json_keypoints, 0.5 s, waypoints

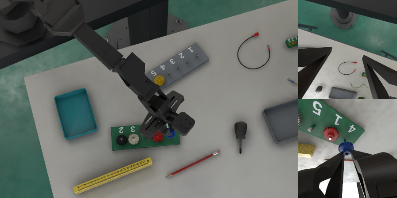R 615 -206 63, 35 17 -92, -44 90 0, 13. L 314 112 175, -5 1 -100, 5 100 1, 66. Camera 951 -413 1416, -31 13 -94, 42 91 -1
{"right": {"points": [573.8, -226.4, 173.6, 622.6, -221.0, 62.8, 608.1, -191.4, 62.8]}, "left": {"points": [319.5, 111.4, 294.8, 315.8, 155.2, 175.2, 311.5, 69.3, 174.8]}}

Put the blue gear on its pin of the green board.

{"right": {"points": [574.2, -226.3, 169.5, 620.4, -216.6, 58.6, 610.4, -196.1, 58.5]}, "left": {"points": [319.6, 111.2, 294.8, 315.8, 155.2, 175.2, 311.5, 69.3, 174.7]}}
